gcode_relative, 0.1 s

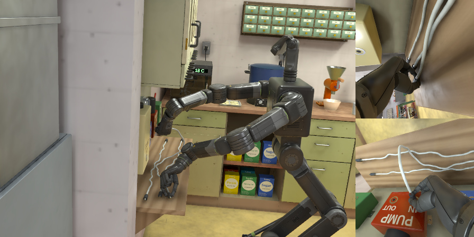R 645 -98 177, 60 -75 -27, -21 18 -96, 2, tips 19 37 123, 16 62 126, 6 45 62, -11 43 56, -22 42 51. L 544 363 14, -12 67 -73, -98 -18 0, 5, tips 15 -33 124, 16 -60 125, 7 -45 63, -10 -43 56, -22 -41 51. Base. Camera 457 2012 794, 4 -97 -25, -100 -6 6

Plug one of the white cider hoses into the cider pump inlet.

T1 G91 G1 X2.8 Y-0.2 Z1.2 A0.1 B0.3 C0.0 S0.0
T2 G91 G1 X0.0 Y0.0 Z0.0 A0.0 B0.0 C0.0 S0.0
